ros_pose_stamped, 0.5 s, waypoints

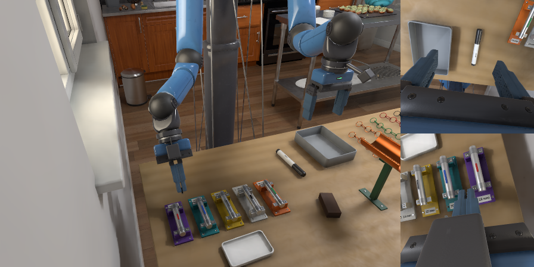R 548 -444 921, 63 -4 -77, -16 -98 -8, 3. L 563 -16 1053, 5 -6 -100, -7 -100 5, 94. Camera 1049 -581 1442, -77 30 -56, 38 92 -3
right_pose: {position: {x: 0.5475, y: -0.4441, z: 0.9211}, orientation: {x: -0.938, y: 0.086, z: -0.336, w: 0.009}}
right_gripper: {position: 0.0029}
left_pose: {position: {x: 0.5634, y: -0.0156, z: 1.0527}, orientation: {x: 0.999, y: -0.036, z: 0.028, w: 0.027}}
left_gripper: {position: 0.0940}

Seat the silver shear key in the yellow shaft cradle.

right_pose: {position: {x: 0.6137, y: -0.3561, z: 0.9194}, orientation: {x: -0.934, y: 0.073, z: -0.344, w: 0.060}}
right_gripper: {position: 0.0000}
left_pose: {position: {x: 0.5634, y: -0.0157, z: 1.0529}, orientation: {x: 0.999, y: -0.036, z: 0.028, w: 0.027}}
